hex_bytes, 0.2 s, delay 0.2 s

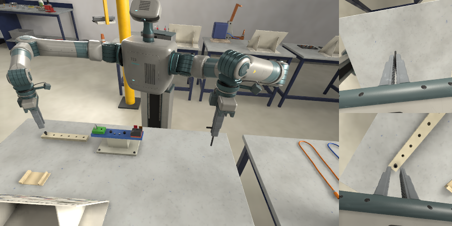R -618 635 716, 0 100 0, 46 0 -89, 25. L 196 444 503, 0 100 0, -5 0 -100, 5. Base. Camera 724, 4 59 81, 100 -6 0

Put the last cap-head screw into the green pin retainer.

8028018FD800800800CEF800800800800800800FFF800800800
